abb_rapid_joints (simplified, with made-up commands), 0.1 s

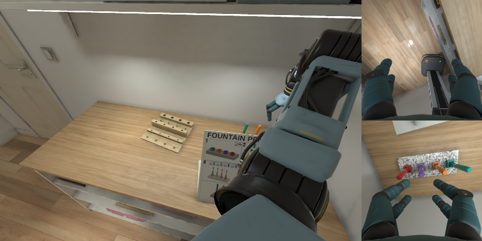R joints -7 124 -77 63 -4 61 75, 137 -755 198, 0 0 -100, 91 42 0, 44, tips 18 -30 131, 19 30 131, -19 30 131, -19 -30 131. L joints 116 42 -101 86 -71 98 -47, 509 213 340, 0 0 -100, 0 -100 0, 112, tips 19 66 131, 19 -66 131, -19 -66 131, -19 66 131. Torso joints 726. Base. Head -46 41. Camera 111 -62 634, 52 -54 -66, -72 -70 0
T_ROB_R: MoveAbsJ [-6.6,124.2,-77.3,63.4,-4.2,60.6,74.6], v10, fine, tool0;
T_ROB_R: g_MoveTo 44.4;
T_ROB_R: Set_thumb [18.4,-30.2,131.2];
T_ROB_R: Set_index [18.6,30.4,131.0];
T_ROB_R: Set_middle [-18.6,30.3,131.1];
T_ROB_R: Set_ring [-18.6,-30.3,131.2];
T_ROB_L: MoveAbsJ [116.5,42.3,-100.9,86.0,-71.1,98.5,-46.7], v10, fine, tool0;
T_ROB_L: g_MoveTo 111.7;
T_ROB_L: Set_thumb [18.6,66.1,131.0];
T_ROB_L: Set_index [18.6,-66.1,131.0];
T_ROB_L: Set_middle [-18.6,-66.1,131.0];
T_ROB_L: Set_ring [-18.6,66.1,131.0];
Set_torso [725.7];
Set_base [0.0,0.0,0.0];
Set_head [-45.8,41.3];

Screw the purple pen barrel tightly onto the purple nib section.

T_ROB_R: MoveAbsJ [-5.8,127.3,-78.0,62.8,-4.0,64.5,74.5], v200, fine, tool0;
T_ROB_R: g_MoveTo 44.6;
T_ROB_R: Set_thumb [18.4,-30.3,131.2];
T_ROB_R: Set_index [18.6,30.6,130.9];
T_ROB_R: Set_middle [-18.6,30.5,131.0];
T_ROB_R: Set_ring [-18.6,-30.6,131.1];
Set_base [0.1,0.0,0.0];
Set_head [-45.7,41.3];
